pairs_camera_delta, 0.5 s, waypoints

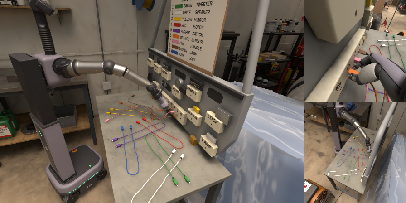R 124 47 1095, 50 48 72, 32 67 -67, 1, tips 11 31 104, 13 51 106, 5 38 53, -9 36 47. Base. Camera 673, 3 -88 -48

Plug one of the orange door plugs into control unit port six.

position x=-2 y=-3 z=-3 rotation rx=+0.2 ry=-0.1 rz=-0.5 grip=+1 thumb thumb_x=+0 thumb_y=-1 thumb_z=+0 index index_x=+0 index_y=+1 index_z=+0 ring ring_x=+0 ring_y=-1 ring_z=+0 | base forward=+0 left=+0 turn_left=+0.0
